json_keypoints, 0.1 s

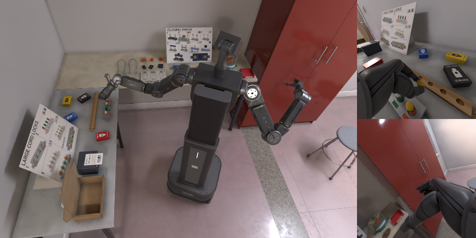R 346 -459 326, 66 67 -32, 71 -70 1, 81, tips 13 -10 103, 18 89 104, 3 90 105, -11 90 102, -24 88 86. L -27 796 75, 6 55 -83, 100 -10 0, 4, tips 13 -26 105, 13 -48 106, 6 -37 56, -8 -35 50, -18 -34 45. Base. Camera -1031 -50 1309, 63 15 -77, 30 -95 6
{"right": {"points": [266.3, -540.3, 365.1, 310.0, -424.1, 326.1, 381.9, -494.5, 326.8], "thumb": [12.5, -10.4, 103.3], "index": [17.8, 89.0, 104.3], "middle": [3.3, 89.6, 105.3], "ring": [-10.6, 89.9, 102.2], "little": [-23.6, 87.9, 85.8]}, "left": {"points": [-33.9, 730.2, 174.6, -15.3, 794.8, 74.5, -39.2, 797.2, 74.5], "thumb": [12.9, -25.8, 104.7], "index": [13.2, -48.2, 106.3], "middle": [5.7, -36.8, 55.8], "ring": [-8.4, -34.6, 49.6], "little": [-18.1, -34.0, 45.0]}, "base": [0.0, 0.0, 0.000]}

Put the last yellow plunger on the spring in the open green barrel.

{"right": {"points": [266.1, -540.3, 365.2, 309.8, -424.1, 326.1, 381.7, -494.5, 326.9]}, "left": {"points": [-75.8, 687.6, 182.1, -58.9, 741.1, 75.5, -78.8, 743.5, 75.4], "thumb": [13.5, -33.1, 102.9], "index": [14.1, -40.3, 104.0], "middle": [5.7, -36.7, 56.4], "ring": [-8.5, -34.8, 49.5], "little": [-17.7, -34.0, 45.0]}}
